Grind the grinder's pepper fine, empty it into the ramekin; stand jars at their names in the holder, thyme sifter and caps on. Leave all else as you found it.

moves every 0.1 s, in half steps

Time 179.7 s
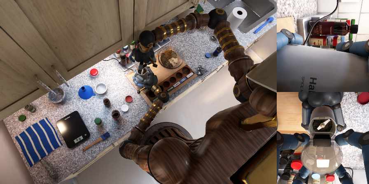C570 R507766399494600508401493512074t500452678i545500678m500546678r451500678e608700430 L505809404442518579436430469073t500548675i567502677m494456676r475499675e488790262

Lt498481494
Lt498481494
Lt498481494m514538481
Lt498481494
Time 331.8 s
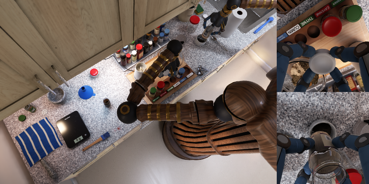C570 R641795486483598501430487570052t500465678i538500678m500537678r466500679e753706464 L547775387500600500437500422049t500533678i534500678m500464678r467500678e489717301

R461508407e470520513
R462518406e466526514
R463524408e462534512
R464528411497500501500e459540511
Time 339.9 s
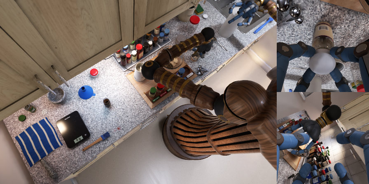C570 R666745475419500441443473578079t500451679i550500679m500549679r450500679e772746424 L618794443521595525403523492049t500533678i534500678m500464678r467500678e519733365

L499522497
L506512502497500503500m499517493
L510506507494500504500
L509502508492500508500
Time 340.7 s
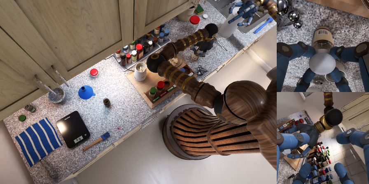C570 R666745475419500441443473578079t500451679i550500679m500549679r450500679e772746424 L620798446511599513401512490049t500533678i534500678m500464678r467500678e527728377

L504506500484500513500
L503508499485502511500
L503510499485502509500
L501512498489500506500
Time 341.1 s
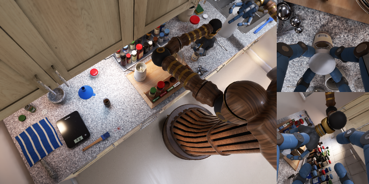C570 R666745475419500441443473578079t500451679i550500679m500549679r450500679e772746424 L620798446502600503401502490049t500533678i534500678m500464678r467500678e533724384

L500516496494500504500
L499516493
L498516490i479500491m499519492r519500492
L499518493496500498500
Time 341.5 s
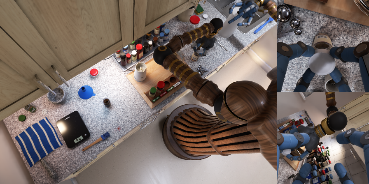C570 R666745475419500441443473578079t500451679i550500679m500549679r450500679e772746424 L620798446500600501401500490049t500532678i535500679m501464678r468500677e535724385

hold
hold
hold
L501512494
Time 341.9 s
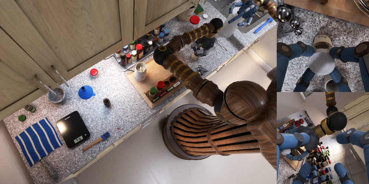C570 R666745475419500441443473578079t500451679i550500679m500549679r450500679e772746424 L620799446499600501401500489049t500532678i536499679m501464678r468500676e535724385

L501506494
L499498493
L498490495500500496500
L498478495505500493500
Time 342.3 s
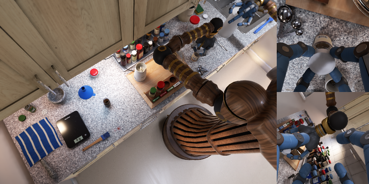C570 R666745475419500441443473578079t500451679i550500679m500549679r450500679e772746424 L620797446501600501401501489049t500533678i534500679m501464678r467500678e534724385

L498470495511500489500i481500491m500518492r520500491e474496480
L497470492518500484500e460504466
L495474491523500482500
L495480491523500482500
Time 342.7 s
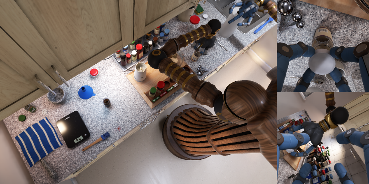C570 R666745475419500441443473578079t500451679i550500679m500549679r450500679e772746424 L620792445511599513401512490049t500533678i534500679m501464678r467500678e526725377

L496484494520500483500
L498488495514500487500
L500492496510500491500
Lt500487494r521500490
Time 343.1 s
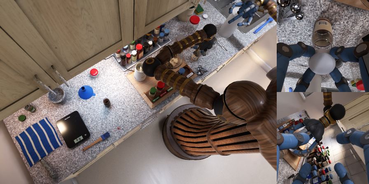C570 R666745475419500441443473578079t500451679i550500679m500549679r450500679e772746424 L620789445520595524403523492049t500533678i534500679m501464678r467500678e520730369

hold
hold
hold
L497508492
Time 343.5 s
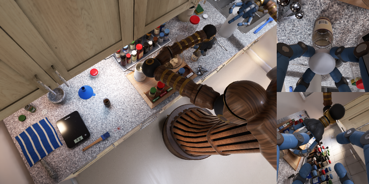C570 R666745475419500441443473578079t500451679i550500679m500549679r450500679e772746424 L620789445521595525403523492049t500533678i534500679m501464678r467500678e520730368

L494518489
L490528487
L490532487
L495528491
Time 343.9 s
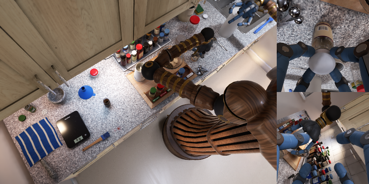C570 R666745475419500441443473578079t500451679i550500679m500549679r450500679e772746424 L618795443521595525403523492049t500533678i534500679m501464678r467500678e519733365

L501520498499500502500
L507512505497500503500
L509506508494500504500i482500492m499518493r522500489
L508502508491500507500
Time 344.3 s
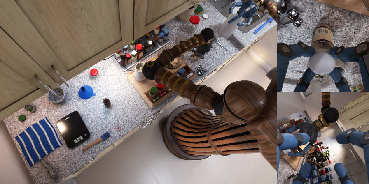C570 R666745475419500441443473578079t500451679i550500679m500549679r450500679e772746424 L619798444519596522403521492049t500533678i534500679m501464678r467500678e521734368

L507500505489500511500e527474544
L507500505486500512500
L503500503486500513500
L504502502486500513500
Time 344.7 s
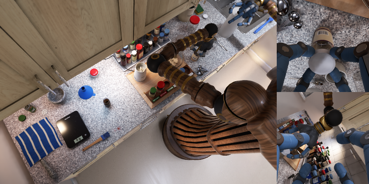C570 R666745475419500441443473578079t500451679i550500679m500549679r450500679e772746424 L620799446511599513401512490049t500533678i535499679m501464678r467500678e527729377

L504500502486500513500
L503502499486500512500
L501502498487500510500
L499504497491500507500
